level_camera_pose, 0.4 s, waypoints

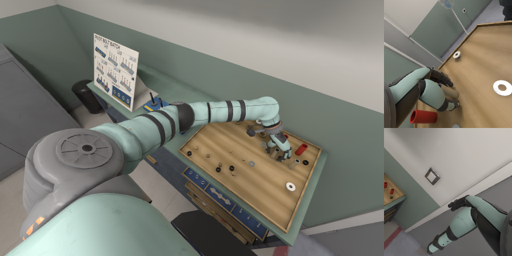R 505 74 -25, 0 100 0, 64 0 76, 81, tips 13 -10 103, 18 89 104, 3 90 105. L 286 553 301, 0 100 -1, -74 0 67, 30, tips 12 -18 105, 20 -60 106, 5 -61 105. Base. Head 40 47. Camera 581, -5 77 63, 100 6 0
R626519244500600500564500576081t500500500i500500500m500500500 L571638325500600499426500567030t500500500i500500500m500500500 B500500500 E500500

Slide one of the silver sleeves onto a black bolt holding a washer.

L571639325500600500426500567028t500497500i500503500m500502500
